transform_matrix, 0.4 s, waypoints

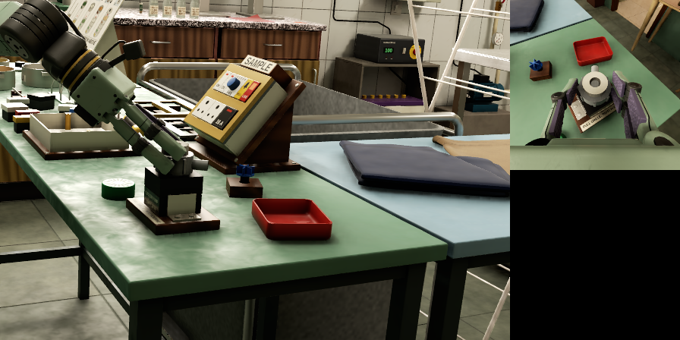R 719 -156 902, 68 -41 -61, -51 -86 0, 56. Base. Camera 317 -1175 1167, 45 86 -25, 89 -45 8
matrix: 0.521 -0.511 0.684 0.719 -0.310 -0.860 -0.406 -0.156 0.795 0.000 -0.606 0.902; gripper: 0.056
base: 0.000 0.000 0.000

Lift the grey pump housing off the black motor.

matrix: 0.591 -0.221 0.776 0.719 -0.134 -0.975 -0.176 -0.158 0.795 0.000 -0.606 0.902; gripper: 0.048
